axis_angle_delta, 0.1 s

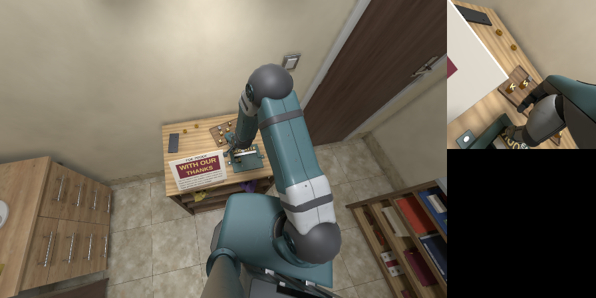R 446 256 84, -4 -12 -99, 78 61 -10, 16, tips 15 25 124, 15 69 126, 6 43 73. Base. Head 14 63. Camera 1 188 950, 44 11 -89, 24 -97 0

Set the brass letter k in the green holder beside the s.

position: 2.7 3.9 -1.5; rotation: -0.46 0.35 0.82 5.0; gripper: 1.6; thumb: -0.1 0.1 0.0; index: 0.0 -0.1 0.0; middle: 0.0 0.0 0.2
base: 0.0 0.0 0.0
head: -0.1 -0.1
